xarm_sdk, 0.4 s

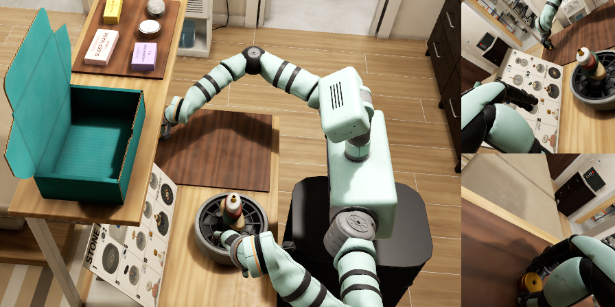R 664 -230 23, 0 0 -100, 87 -50 0, 22, tips 13 20 105, 20 54 106, 5 54 106. L 380 351 312, 0 0 -100, -65 76 0, 81, tips 13 10 103, 18 -89 104, 3 -90 105. Base. Camera 389 893 1345, 1 -63 -78, -100 -7 4
right.set_servo_cartesian([663.7, -230.0, 22.7, 180.0, 0.0, 60.1])
right.set_gripper_position(229)
right.move_thumb(12.5, 20.0, 105.0)
right.move_index(20.2, 54.4, 105.7)
right.move_middle(5.3, 54.3, 105.5)
left.set_servo_cartesian([380.3, 351.4, 311.5, -179.8, 0.2, -139.7])
left.set_gripper_position(850)
left.move_thumb(12.7, 10.3, 103.3)
left.move_index(17.8, -89.0, 104.3)
left.move_middle(3.4, -89.5, 105.2)
base.move(0.0, 0.0, 0.0)

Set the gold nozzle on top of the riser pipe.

right.set_servo_cartesian([664.0, -229.8, 28.5, 180.0, 0.0, 60.1])
right.set_gripper_position(50)
right.move_thumb(13.6, 32.7, 101.4)
right.move_index(18.9, 49.1, 103.5)
right.move_middle(5.3, 49.8, 103.4)
left.set_servo_cartesian([380.2, 351.4, 311.5, -179.9, 0.2, -139.7])
base.move(0.0, 0.1, 0.0)
